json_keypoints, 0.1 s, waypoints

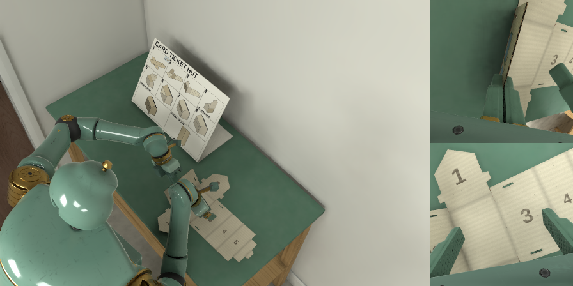R 493 -59 69, 44 -4 -90, -26 -96 -8, 100. L 488 68 55, -3 -50 -86, -6 -86 50, 1. Base. Camera -84 -545 1483, 46 36 -81, 66 -75 4
{"right": {"points": [439.4, -54.0, 176.9, 508.0, -1.0, 74.4, 477.2, -117.0, 64.6]}, "left": {"points": [491.4, 128.4, 158.3, 487.2, 59.2, 59.8, 488.4, 77.1, 49.4]}, "base": [0.0, 0.0, 0.000]}

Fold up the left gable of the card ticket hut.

{"right": {"points": [471.6, -58.9, 185.8, 539.4, -6.8, 82.3, 492.8, -116.7, 66.5]}, "left": {"points": [491.3, 127.9, 158.7, 486.6, 59.6, 59.7, 487.6, 76.9, 49.7]}, "base": [-0.2, -0.3, 0.000]}
